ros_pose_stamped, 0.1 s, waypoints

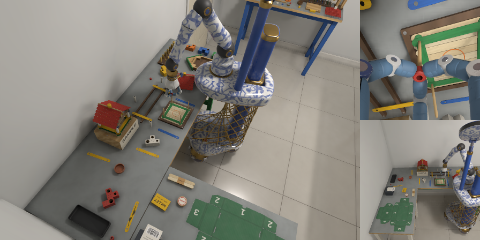R 351 235 104, 0 0 -100, -51 86 0, 10, tips 0 -13 132, 11 6 132, -11 7 132. Base. Camera 140 1222 1183, 9 -59 -80, -98 -19 3
pose: {position: {x: 0.3507, y: 0.2347, z: 0.1044}, orientation: {x: 0.263, y: -0.965, z: -0.002, w: 0.000}}
gripper: {position: 0.0100}
thumb: {thumb_x: 0.0000, thumb_y: -0.0133, thumb_z: 0.1321}
index: {index_x: 0.0109, index_y: 0.0059, index_z: 0.1323}
middle: {middle_x: -0.0115, middle_y: 0.0067, middle_z: 0.1319}
base: {forward: 0.0000, left: 0.0000, turn_left: 0.000}

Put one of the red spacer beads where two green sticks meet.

pose: {position: {x: 0.3502, y: 0.2341, z: 0.0853}, orientation: {x: 0.263, y: -0.965, z: -0.006, w: 0.001}}
gripper: {position: 0.0000}
thumb: {thumb_x: 0.0000, thumb_y: -0.0109, thumb_z: 0.1308}
index: {index_x: 0.0067, index_y: 0.0042, index_z: 0.1298}
middle: {middle_x: -0.0077, middle_y: 0.0047, middle_z: 0.1299}
base: {forward: 0.0001, left: -0.0001, turn_left: 0.000}
